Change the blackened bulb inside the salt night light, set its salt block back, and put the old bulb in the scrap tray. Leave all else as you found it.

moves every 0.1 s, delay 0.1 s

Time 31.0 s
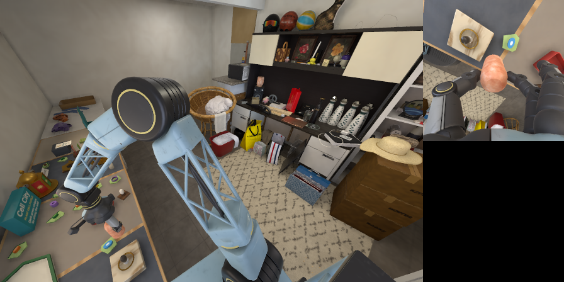C536 R382676330500600500410501544049t500463675i530597675m500536678r470597675e470530320

R472514547
R474518542
R481525531
R488531520
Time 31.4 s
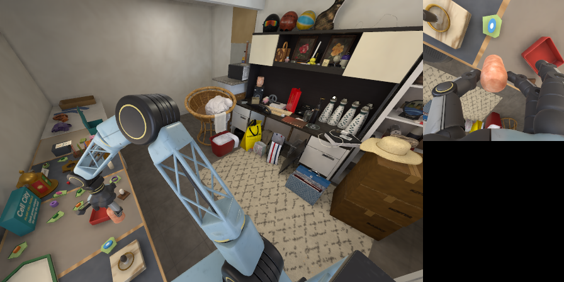C536 R370683349501600499410501544049t500463675i530595676m500536678r470595676e461542331

R494530510
R498526503
R500520500
R501514499
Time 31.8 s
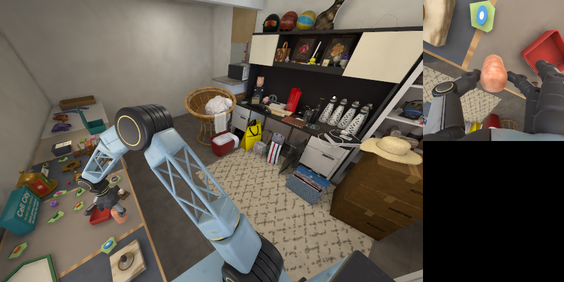C536 R368696353500600500410500544049t500463675i530595676m500536678r470595676e454551336

R501507499
hold
hold
hold
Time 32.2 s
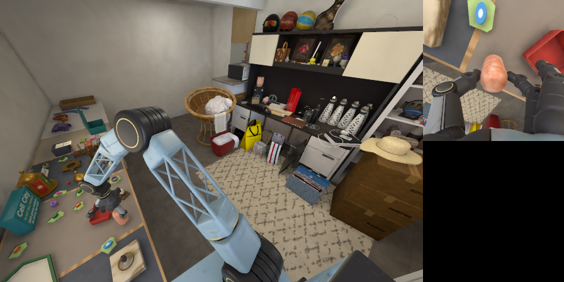C536 R368700353500600500410500544049t500463675i530595676m500536678r470595676e452553337

hold
hold
R500497500
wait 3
R501507500
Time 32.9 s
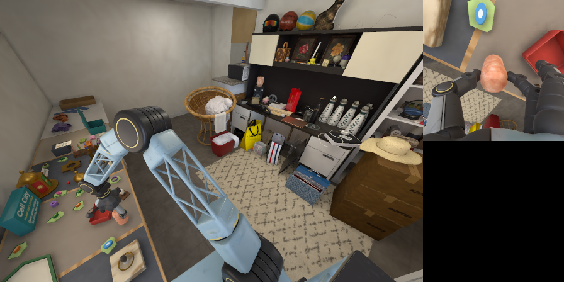C536 R368699353500600500410500544049t500463675i530595676m500536678r470595676e452553337

R501514500
R500514499
R500509499
R501503500
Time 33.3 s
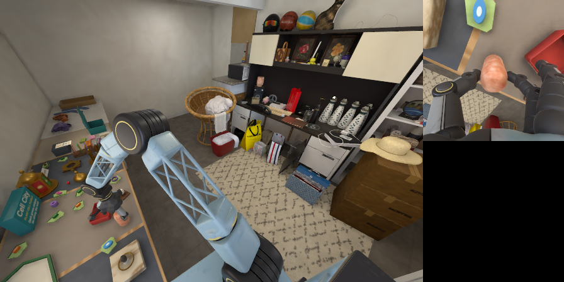C536 R368705353500600500410500544049t500463675i530595676m500536678r470595676e450555338

hold
R500501501
hold
R500499500
hold
hold
hold
R500499500
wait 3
Rt500525492m500462486
R500501500500501500500t500512497m500481495
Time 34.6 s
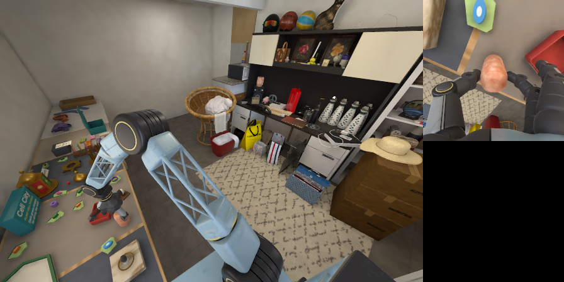C536 R368705353500600500410500544049t500463675i530595676m500536678r470595676e450555338

R500503501500502500500t500499500m500499500
R500503501500502500500m500501500
R500502500500502500500
R500501500500502500500t500501500m500501500
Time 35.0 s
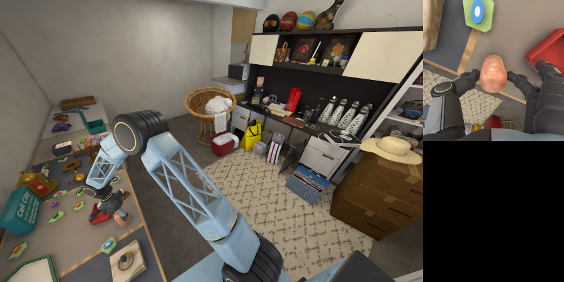C536 R368705353500600500411500546053t500460676i530595676m500537678r470595676e450556337

R500500500500502500500t500499500m500501500
R500500500500503500500t500495500i500504498m500505500r500504498
R500499500500504500500t500490500i500515492m500509500r500515492
R501492500500509500500t500492500i500517491m500507500r500517491
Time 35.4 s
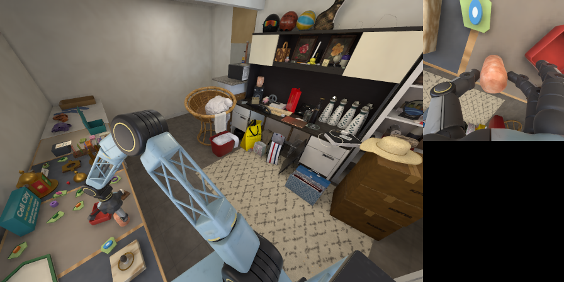C536 R368705353500600500413500550059t500458676i530597675m500540678r470597675e449556337

R501484500500517500500t500495500i500516490r500516490
R500476500500526500500t500499500i500514490r500514490
R501471499500532500500i500512491r500512491
R504469493500538500500i500508493r500508493
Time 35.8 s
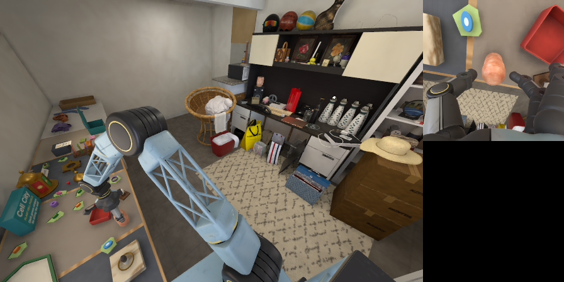C536 R368697353500600500432500574070t500452676i530618662m500546678r470618662e450552333

R509471485500543499500i500504497r500504497
R514482476500545499500
R519495469500544499500i500501499r500501499
R521501467500543499500
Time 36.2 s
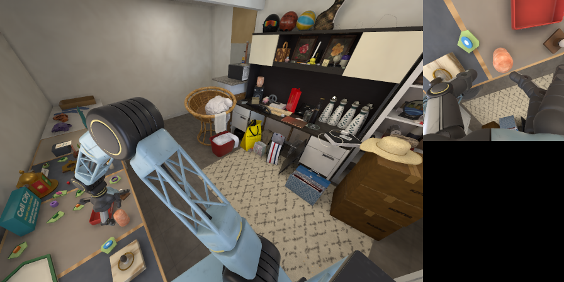C536 R373688345500600500491500600070t500452676i530625657m500546678r470625657e453542319

R521502467500542500500
R521502466501543500500
R521502466500544499500
R521502465500544499500e505490468
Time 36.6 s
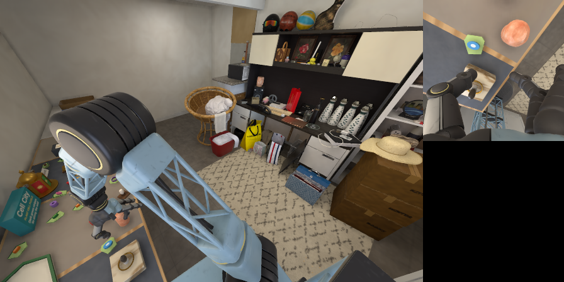C536 R382689330499600500554500584070t500452676i530624657m500546678r470624657e455536304

R521503466500544499500
R521502466500544499500
R519502468500540500500
R518502472500536500500
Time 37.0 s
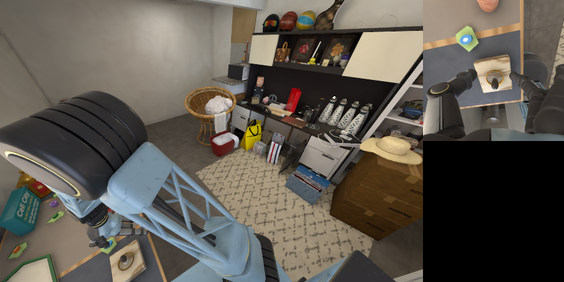C536 R391690316500600500594500533070t500452676i530624657m500546678r470624657e457531289

R515502477500531499500
R512501480500525499500
R509501485500519499500
R507501490500514500500e501500481
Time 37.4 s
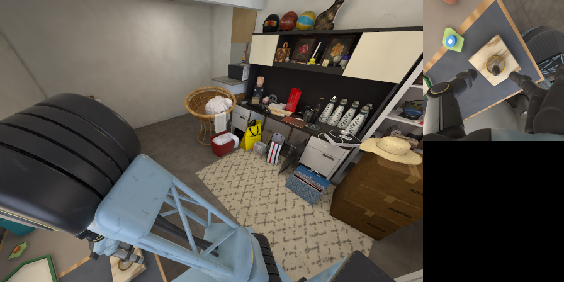C536 R397691306500600500599500489070t500452676i530624657m500546678r470624657e460529278

R504501494500508500500
hold
hold
hold
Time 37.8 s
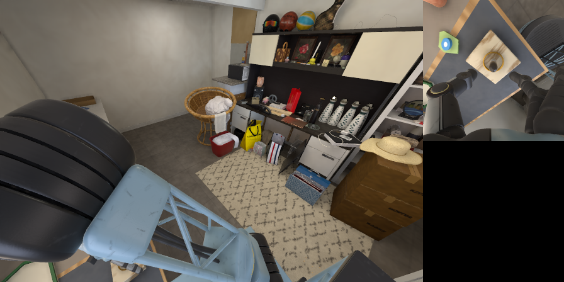C536 R398691303500600500598500479070t500452676i530624657m500546678r470624657e460529273

hold
R500508500t500502500m500498500e492505494
R500517500t500506500m500494500e485511491
R500522500t500509500m500491500
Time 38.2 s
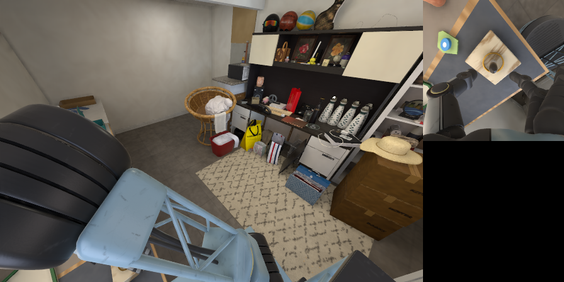C536 R398694303500600500598500479069t500453676i530624657m500545678r470624657e458530272

R500521500t500511500m500489500
R501517501t500512500m500489500
R500512500t500504500m500498500
R500506499t500507499i500498502m500490498r500498502
